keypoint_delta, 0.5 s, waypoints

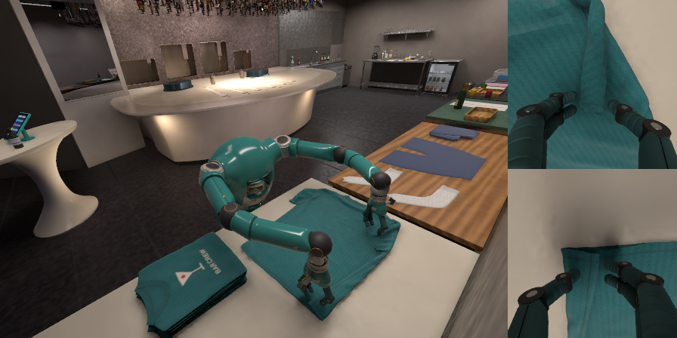R 157 746 462, 2 100 -3, -66 3 75, 34, tips 0 -26 146, 12 25 147, -12 25 147. L 483 742 757, 6 100 -6, 21 -7 -98, 44, tips 0 31 145, 12 -30 147, -12 -30 147. Base. Camera 788, -3 48 88, 100 6 0

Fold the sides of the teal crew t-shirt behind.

R511523486487505517487495517t500500500i500500500m500500500 L506524497495502502493498511t500500500i500500500m500500500
